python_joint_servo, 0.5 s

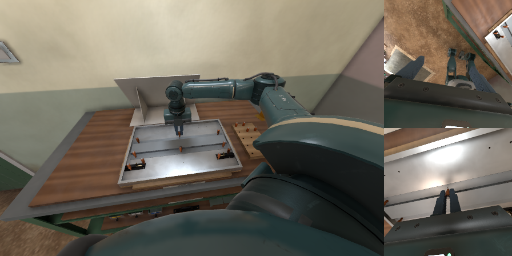R joints 83 55 -90 99 85 -85 75, 471 -280 70, 0 0 -100, -51 -86 0, 10. L joints 150 55 -113 111 -50 105 -126, 333 249 372, 0 0 -100, 0 -100 0, 110. Torso joints 393. Base. Head -39 42. Camera 94 -53 488, 58 -47 -67, -63 -78 0
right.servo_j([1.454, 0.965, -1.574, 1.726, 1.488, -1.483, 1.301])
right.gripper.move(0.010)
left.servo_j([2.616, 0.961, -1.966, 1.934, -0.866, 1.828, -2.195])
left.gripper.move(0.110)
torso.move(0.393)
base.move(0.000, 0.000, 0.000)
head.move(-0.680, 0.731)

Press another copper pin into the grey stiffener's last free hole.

right.servo_j([1.408, 0.957, -1.588, 1.707, 1.466, -1.445, 1.288])
right.gripper.move(0.000)
left.servo_j([2.613, 0.958, -1.967, 1.932, -0.867, 1.827, -2.195])
head.move(-0.678, 0.729)
